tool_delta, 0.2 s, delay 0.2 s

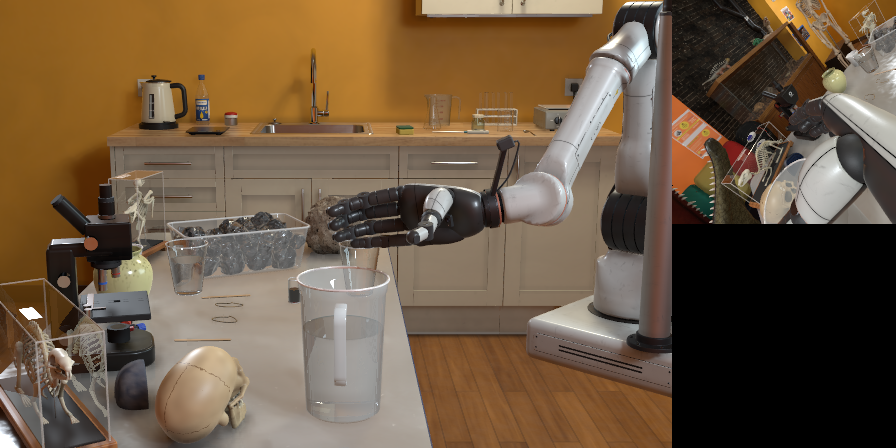R 54 304 1445, -77 22 -60, -62 -1 79, 136, tips 21 -31 166, 30 164 167, 6 165 168, -18 166 163, -40 162 135. Camera 604, 0 20 98, 100 0 0

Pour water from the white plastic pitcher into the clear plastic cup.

R432499529500500500500t500500500i500500500m500500500r500500499l500500500
